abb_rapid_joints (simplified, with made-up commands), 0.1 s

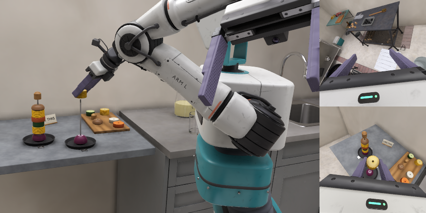R joints 88 58 -66 113 -125 96 66, 572 -337 217, 65 -25 -72, -35 -94 0, 45. L joints 119 -13 21 127 62 99 -91, 131 486 424, 24 71 -66, 78 -55 -31, 128. Torso joints 368. Base. Camera 243 891 494, 1 -97 -25, -100 -3 6
T_ROB_R: MoveAbsJ [87.6,57.8,-65.8,112.6,-125.5,95.9,66.0], v10, fine, tool0;
T_ROB_R: g_MoveTo 44.7;
T_ROB_L: MoveAbsJ [119.0,-13.2,20.8,126.9,62.1,99.4,-91.2], v10, fine, tool0;
T_ROB_L: g_MoveTo 128.0;
Set_torso [367.7];
Set_base [0.0,0.0,0.0];

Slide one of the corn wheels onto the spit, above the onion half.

T_ROB_R: MoveAbsJ [86.8,58.1,-66.1,113.1,-126.0,95.3,66.4], v40, fine, tool0;
T_ROB_R: g_MoveTo 43.7;
Set_base [-0.2,0.0,0.0];
